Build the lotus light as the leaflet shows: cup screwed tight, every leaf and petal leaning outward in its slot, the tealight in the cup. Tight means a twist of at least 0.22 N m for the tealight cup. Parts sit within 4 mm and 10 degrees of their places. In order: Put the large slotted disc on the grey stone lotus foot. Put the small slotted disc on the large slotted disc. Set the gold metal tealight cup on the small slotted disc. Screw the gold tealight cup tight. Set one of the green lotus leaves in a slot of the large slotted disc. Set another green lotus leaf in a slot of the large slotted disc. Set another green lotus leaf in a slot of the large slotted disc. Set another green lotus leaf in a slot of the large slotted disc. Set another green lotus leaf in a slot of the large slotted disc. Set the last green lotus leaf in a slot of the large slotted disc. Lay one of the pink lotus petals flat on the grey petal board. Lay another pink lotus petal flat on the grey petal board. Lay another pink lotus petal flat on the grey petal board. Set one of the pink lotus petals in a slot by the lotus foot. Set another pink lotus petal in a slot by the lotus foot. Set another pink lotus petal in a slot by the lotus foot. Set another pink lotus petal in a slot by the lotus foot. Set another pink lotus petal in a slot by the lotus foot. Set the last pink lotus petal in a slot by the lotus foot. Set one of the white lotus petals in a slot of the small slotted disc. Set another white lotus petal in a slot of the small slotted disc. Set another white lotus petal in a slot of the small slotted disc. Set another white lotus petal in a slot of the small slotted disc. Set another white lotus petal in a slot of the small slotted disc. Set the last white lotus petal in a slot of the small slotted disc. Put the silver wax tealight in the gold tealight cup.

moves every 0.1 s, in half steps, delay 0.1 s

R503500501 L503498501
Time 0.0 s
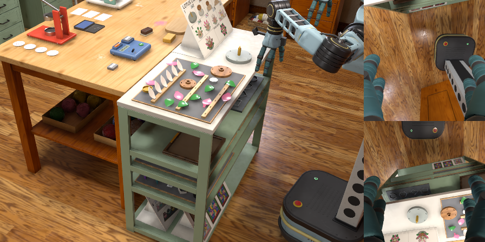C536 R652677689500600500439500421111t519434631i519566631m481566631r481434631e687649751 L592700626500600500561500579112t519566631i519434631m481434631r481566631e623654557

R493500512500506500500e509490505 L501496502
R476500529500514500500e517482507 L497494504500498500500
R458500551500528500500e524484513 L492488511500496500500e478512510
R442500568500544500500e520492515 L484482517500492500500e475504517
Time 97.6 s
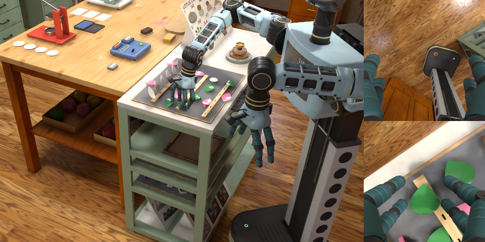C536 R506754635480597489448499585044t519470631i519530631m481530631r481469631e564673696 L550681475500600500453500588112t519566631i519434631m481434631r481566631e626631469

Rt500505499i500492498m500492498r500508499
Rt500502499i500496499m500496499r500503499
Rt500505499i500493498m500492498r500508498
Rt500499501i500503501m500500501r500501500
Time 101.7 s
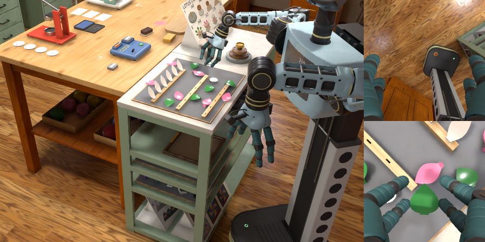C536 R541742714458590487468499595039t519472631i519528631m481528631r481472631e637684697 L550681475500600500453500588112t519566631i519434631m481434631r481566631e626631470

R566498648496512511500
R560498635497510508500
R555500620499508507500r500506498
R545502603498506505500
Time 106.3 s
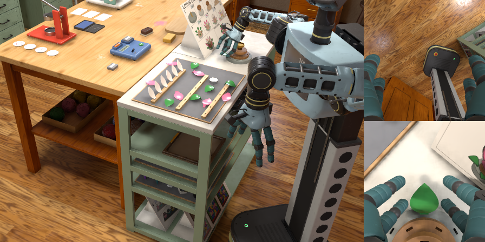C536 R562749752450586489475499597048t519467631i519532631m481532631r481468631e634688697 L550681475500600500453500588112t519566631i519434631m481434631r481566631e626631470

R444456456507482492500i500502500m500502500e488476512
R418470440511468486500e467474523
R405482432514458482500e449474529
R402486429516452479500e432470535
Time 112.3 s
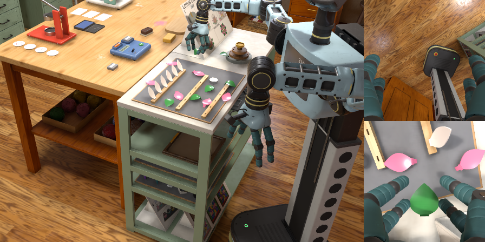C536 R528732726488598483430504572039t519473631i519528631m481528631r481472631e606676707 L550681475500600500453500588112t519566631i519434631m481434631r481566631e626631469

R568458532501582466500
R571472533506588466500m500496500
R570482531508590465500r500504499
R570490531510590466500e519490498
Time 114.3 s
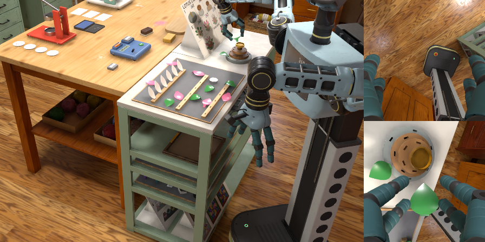C536 R578726749546589505587456477039t519473631i519528631m481528631r481472631e615661705 L550681475500600500453500588112t519566631i519434631m481434631r481566631e626631470

R567500530556576487500
R569504529556576487500
R570506531558572488500
R573512532559570489500
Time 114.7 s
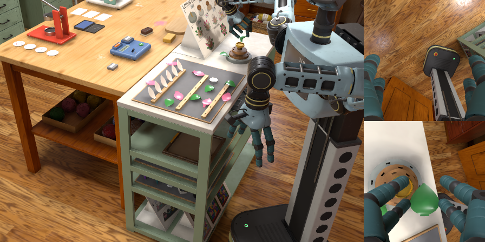C536 R589726754556582509564464432039t519473631i519528631m481528631r481472631e617659705 L550681475500600500453500588112t519566631i519434631m481434631r481566631e626631469

R574522533559564489500e506506499
R568536532554556492500
R559550527546546494500
R548562521535534494500m500494499
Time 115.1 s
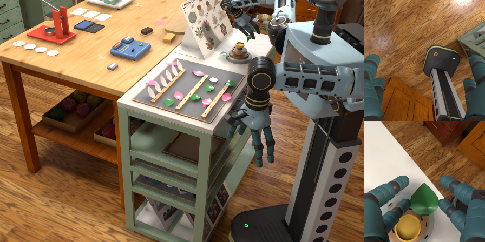C536 R601730760565575513533488406039t519473631i519528631m481528631r481472631e617660705 L550681475500600500453500588112t519566631i519434631m481434631r481566631e626631470

R539570517m500494499
R528570511m500494499
R519562507m500494498
R510544502
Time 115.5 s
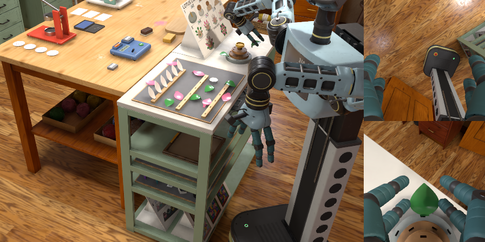C536 R607741763568572513521498402039t519473631i519528631m481528631r481472631e613664706 L550681475500600500453500588112t519566631i519434631m481434631r481566631e626631470

R504524500
hold
R501502497501500502500m500495499
Rr500506498
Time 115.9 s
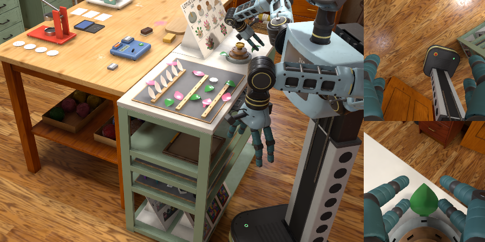C536 R607746763568572514521498402039t519473631i519528631m481527631r481472631e612665706 L550681475500600500453500588112t519566631i519434631m481434631r481566631e626631470

hold
hold
hold
R493500499502498504500r500506499
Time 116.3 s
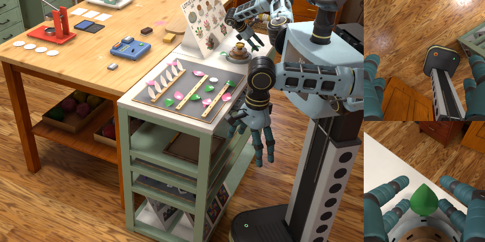C536 R607746763568572514521499402039t519473631i519528631m481528631r481472631e613665706 L550681475500600500453500588112t519566631i519434631m481434631r481566631e626631470

R486502498503498505500e506506499
R485506496m500496500
R492510497
R498512496
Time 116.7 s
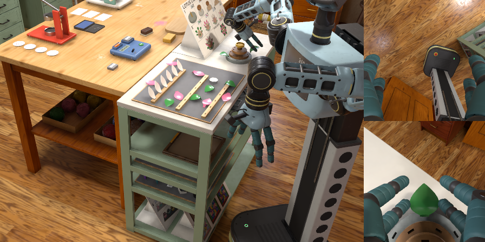C536 R605747762566574515522500402039t519473631i519528631m481528631r481472631e613666706 L550681475500600500453500588112t519566631i519434631m481434631r481566631e626631470

R499512498r500506500
R501510497
R500510500m500494499
hold
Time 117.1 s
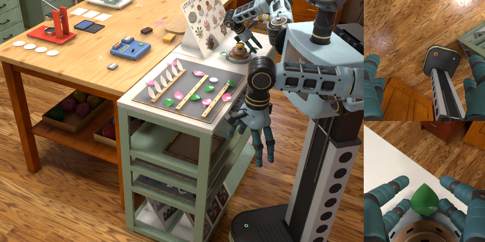C536 R605749762566574515522500403039t519473631i519528631m481529631r481473631e612667706 L550681475500600500453500588112t519566631i519434631m481434631r481566631e626631470

Rr500505499
hold
hold
R503502496
R503506496m500493499
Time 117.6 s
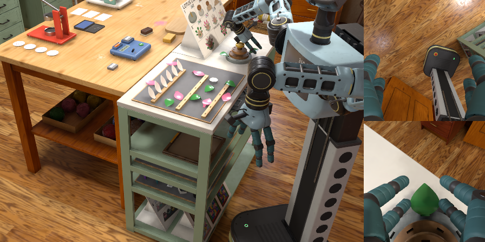C536 R605749762566574515522500403039t519473631i519528631m481529631r481473631e612667707 L550681475500600500453500588112t519566631i519434631m481434631r481566631e626631470

R502510499
R502510499
Rr500505499
Rt500495500i500504500m500498499r500500499
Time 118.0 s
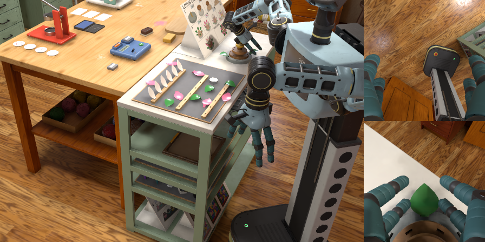C536 R605751762566574515522500403039t519473631i519528631m481528631r481472631e611668707 L550681475500600500453500588112t519566631i519434631m481434631r481566631e626631470

Rm500499499r500499499
Ri500504500m500500499r500499499
Rm500501500r500499500
Rm500501500r500499500
Rm500502500r500498500
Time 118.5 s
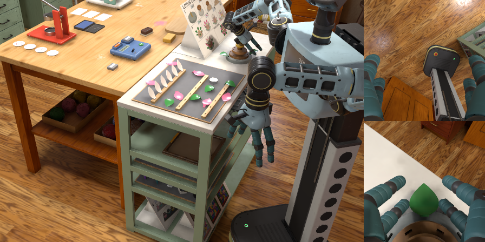C536 R605751762566574515522500403047t519468631i519532631m481529631r481470631e611668707 L550681475500600500453500588112t519566631i519434631m481434631r481566631e626631470

Rm500503500r500498500
hold
hold
R501472497
R497442495498498501500t500498500i500502500m500503501r500497501
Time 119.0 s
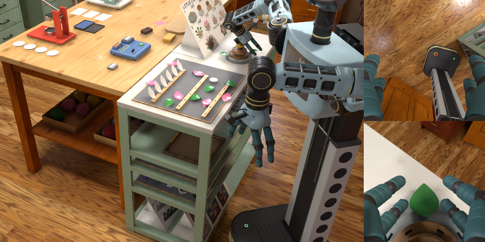C536 R605750762566574515522500403047t519468631i519532631m481531631r481468631e611667707 L550681475500600500453500588112t519566631i519434631m481434631r481566631e626631470

R489414481492492502500
R479404466484482503500m500502500r500498500e547460487
R465414446470468503500e548464484
R456432430459456506500
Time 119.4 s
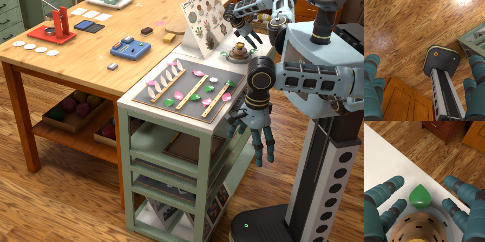C536 R601737758563576515530494405051t519466631i519533631m481534631r481466631e618661705 L550681475500600500453500588112t519566631i519434631m481434631r481566631e626631470

R448456423450446506500
R446472419446440508500
R447484421447436510500
R448492423445432511500e521500492
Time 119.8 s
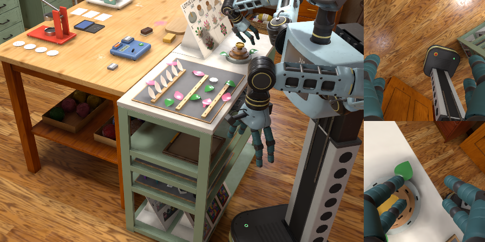C536 R592731746555582513559472424051t519466631i519534631m481534631r481466631e623658702 L550681475500600500453500588112t519566631i519434631m481434631r481566631e626631470

R450496424448430512500e523508493
R451498426449428513500
R453498429450426515500
R454498431452424516500
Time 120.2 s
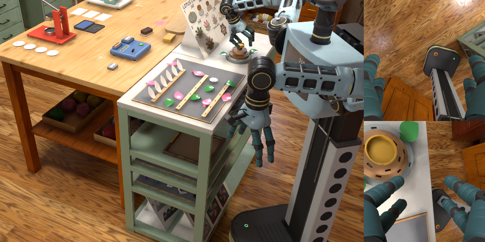C536 R584731734545589509584461462051t519466631i519534631m481534631r481466631e626659701 L550681475500600500453500588112t519566631i519434631m481434631r481566631e626631470

R455498433455420517500
R455498433458420518500e518514496
R456498435459418520500
R456500435461418521500
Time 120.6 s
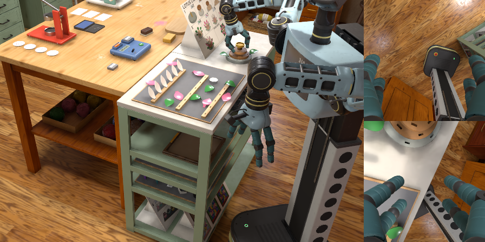C536 R576731723534594504593466512051t519466631i519534631m481534631r481466631e629660701 L550681475500600500453500588112t519566631i519434631m481434631r481566631e626631470

R457500434464416522500
R457498434468416522500e510518497
R457498434471414523500e514524498
R456498437474414524500
